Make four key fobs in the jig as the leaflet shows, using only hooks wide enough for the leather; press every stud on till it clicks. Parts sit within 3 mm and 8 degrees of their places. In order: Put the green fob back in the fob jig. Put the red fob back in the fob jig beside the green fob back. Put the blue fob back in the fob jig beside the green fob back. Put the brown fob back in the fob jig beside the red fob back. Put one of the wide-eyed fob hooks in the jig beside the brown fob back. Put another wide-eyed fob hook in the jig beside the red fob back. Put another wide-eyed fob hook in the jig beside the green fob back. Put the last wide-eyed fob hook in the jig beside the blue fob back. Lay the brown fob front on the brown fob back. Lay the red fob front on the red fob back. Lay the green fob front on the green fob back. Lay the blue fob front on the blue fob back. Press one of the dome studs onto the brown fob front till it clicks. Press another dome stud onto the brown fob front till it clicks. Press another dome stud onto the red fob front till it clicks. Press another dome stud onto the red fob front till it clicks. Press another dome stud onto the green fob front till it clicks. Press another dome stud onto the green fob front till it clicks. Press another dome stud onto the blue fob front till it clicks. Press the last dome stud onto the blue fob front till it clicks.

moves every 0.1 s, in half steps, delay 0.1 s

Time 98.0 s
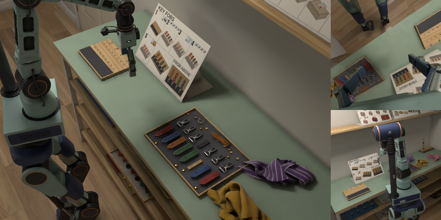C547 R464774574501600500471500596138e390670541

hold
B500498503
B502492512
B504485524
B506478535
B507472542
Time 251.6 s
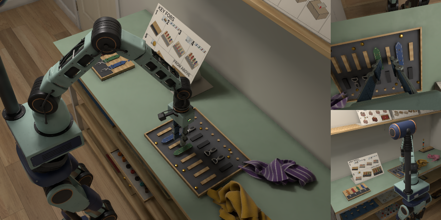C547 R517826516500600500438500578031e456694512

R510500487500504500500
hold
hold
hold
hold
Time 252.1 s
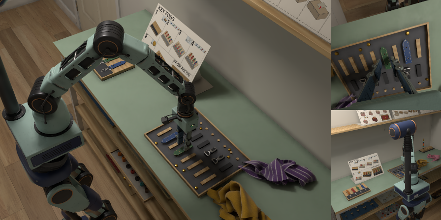C547 R520826512499600500442500581031e457695510

R500506500
R498514499500498500500
R497522498
R497526498
R497524498
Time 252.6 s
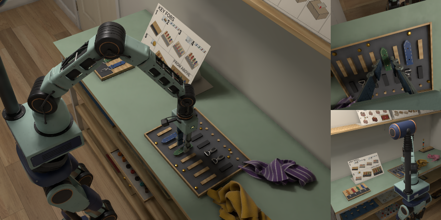C547 R519829512500600500441500581031e458696510

R500516500
R500506500
hold
R500500500500500500484
hold
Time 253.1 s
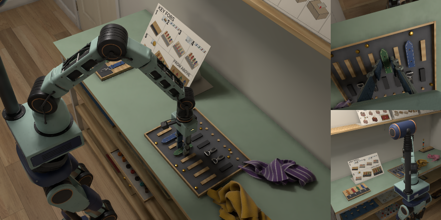C547 R519832512500600500441500581031e460698510

hold
hold
hold
hold
R500494500
R500486500
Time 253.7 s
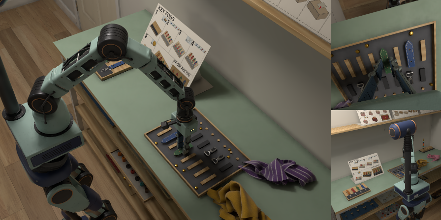C547 R519832512500600500441500581023e460698510

R500476500
R500470500
R500472500
R500480500
R500490500
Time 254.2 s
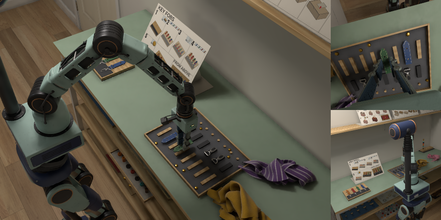C547 R519825512500600500441500581023e457695510

R500496500
hold
hold
R495500509500494500500
R487500520500486500500
R476500540498474499500
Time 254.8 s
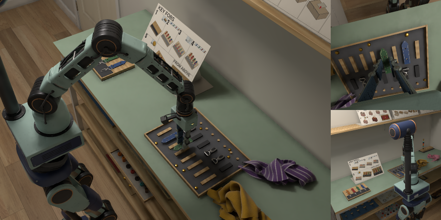C547 R518825513500600500439500579023e456694510

R466498560500462500500
R455496577500452500500
R451498586500448500500
R447498591502446501500
R446498592502444501500
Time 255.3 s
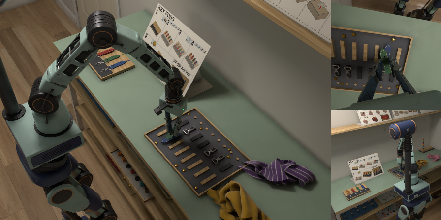C547 R508824532500600499412500548023e451690516

R447496591502444501500
R446496592502444501500
R446498592502444501500
R446498592502444501500
R447498591500446500500
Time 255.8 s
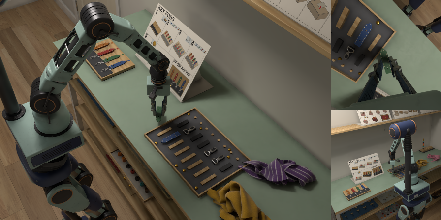C547 R493823557500600500400500497023e447687524

R446498592500444500500
R446498592502444501500
R447498591502444501500
R447498591502446501500
R447498591503446500500e505514532
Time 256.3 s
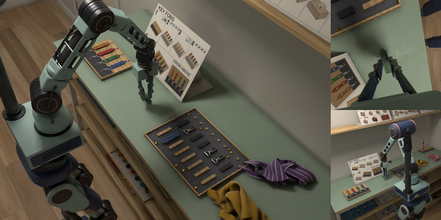C547 R479823582500600500415500447023e445688533

R447498593503444500500
R446498592502444501500
R446498592502446501500
R446498592503444500500
R447498591503444500500
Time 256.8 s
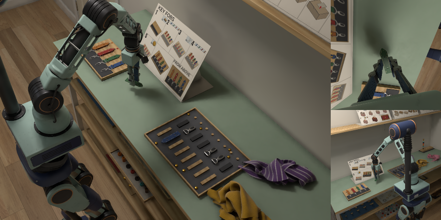C547 R465822608500600500454500411023e447693544

R447498591500444500500
R449498592500446500500
R447498593503444500500
R447498591503446500500
R447498588503446500500
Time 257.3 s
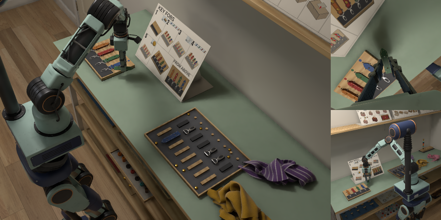C547 R451822633500600500505500400023e447703559

R447500591503444500500
R448502589503446500500
R453506580501456498500
R462510564501468498500
R474512543502478501500
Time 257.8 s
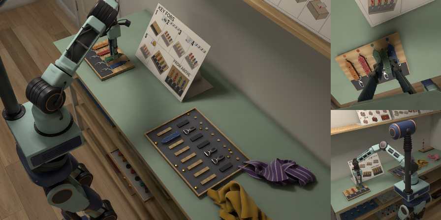C547 R437822656500600500549500413023e443716575

R487514523502490501500
R495510509
R500504503
hold
R501500498500500500500
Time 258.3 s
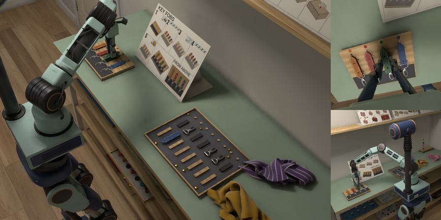C547 R435824661500600500556500417023e441721580

hold
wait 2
R500504500
R498510499500498500500
R498516499
R498516499
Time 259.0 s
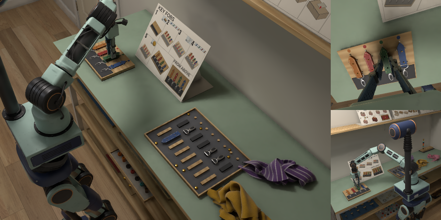C547 R435826660500600500556500417023e441721580

R500514500
R500510500
R500506500
R500502500500500500515
R500502500500500500508
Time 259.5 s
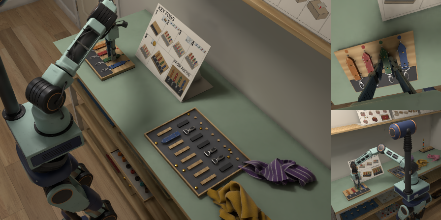C547 R435829660500600500556500417023e441723581

hold
hold
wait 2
R500488500
R501476496500502500500
R508462483500508500500
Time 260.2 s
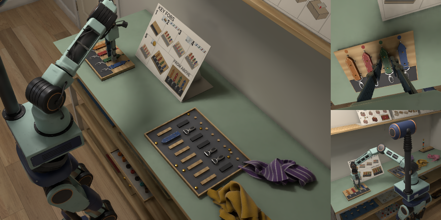C547 R435828660500600500556500417031e441723581

R519458466500518500500
R536470442500534500500
R547490417497550500500
R553502407497562500500e522450436
R554504405500568500500
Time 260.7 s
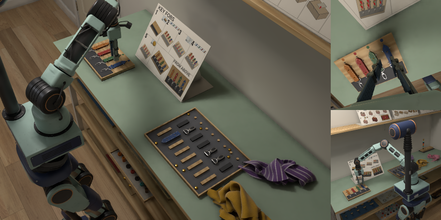C547 R441821648500600500534500406031e444710570

R555504403500568500500
R554504402497568500500
R556504402497568500500
R555504403499568502500
R555504403499568502500
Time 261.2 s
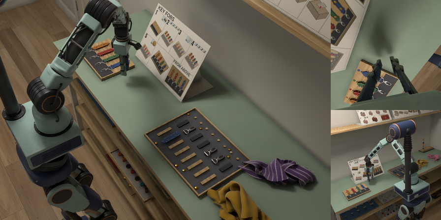C547 R456822621500600501471501404031e446697553

R554504402497568500500
R555504403497568500500
R555504403497568500500
R555504401497568500500
R554504402498568499500
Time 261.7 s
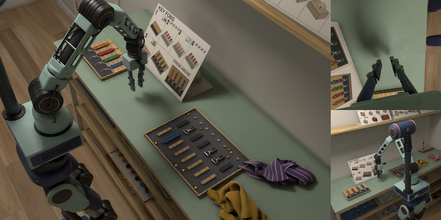C547 R470823594500600500419500442031e444690540

R555504403498568499500
R555504403497568500500
R556504402499568502500
R554504402500568500500
R554504402498568499500
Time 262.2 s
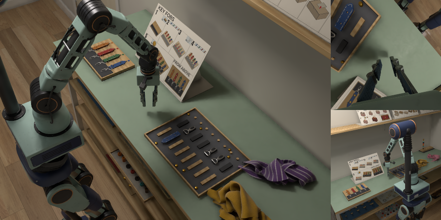C547 R485824567500600500400500503031e445687530

R554504405498566499500
R555504403498568499500
R554504405497566500500
R549504414497560500500
R544504425500550500500
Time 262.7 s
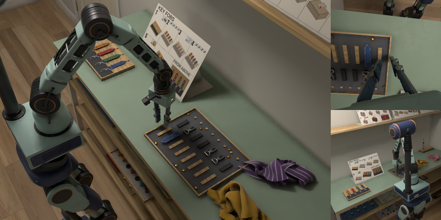C547 R500825541500600500422500563031e448688522

R530502445500532500500
R517502468498516499500
R508502486
R504500495
hold
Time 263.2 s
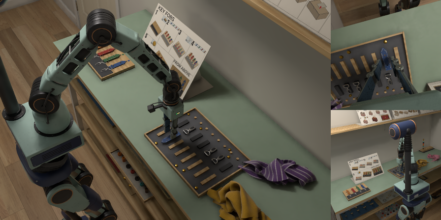C547 R507826528500600500442500581031e451690518

R500500500500500500500
R499500502
hold
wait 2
R500506500
R502514501
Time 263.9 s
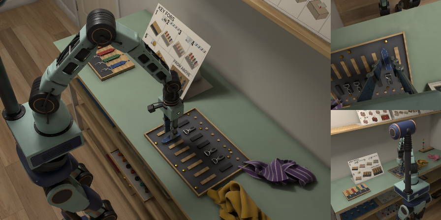C547 R507826528500600500442500581031e451690518

R500522503
R500524503
R500520500
R500514500
R500508500
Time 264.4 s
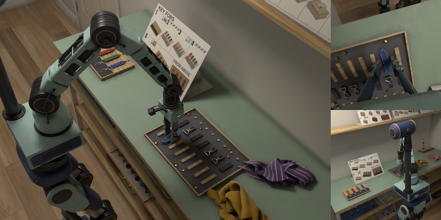C547 R507831528500600500442500581031e454692519

hold
R500500500
R500500500500500500483
hold
hold
